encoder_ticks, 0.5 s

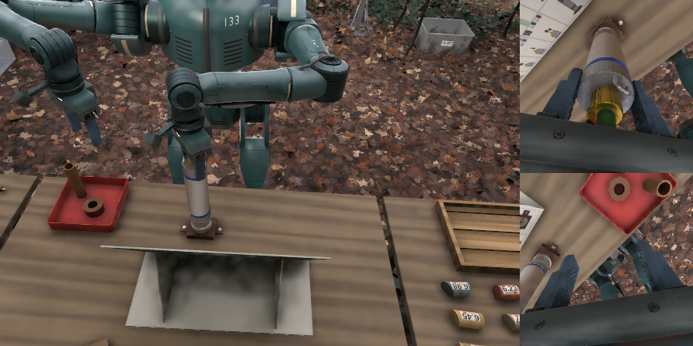R joints 123 59 -109 114 -71 92 91, 398 -254 1045, 0 1 -100, -61 -79 -1, 67. L joints 97 12 -86 85 -83 96 -163, 455 -6 1007, -1 1 -100, -84 -54 0, 53. Torso joints 368. Base. Camera 1058 124 1633, -69 2 -73, -1 100 4
3451,2715,806,3346,1246,3092,3082,67,3154,2185,1066,3020,1103,3142,188,53,368,0,0,2048

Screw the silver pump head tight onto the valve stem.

3452,2715,806,3347,1246,3092,3082,67,3157,2184,1069,3020,1106,3145,167,68,368,0,0,2048
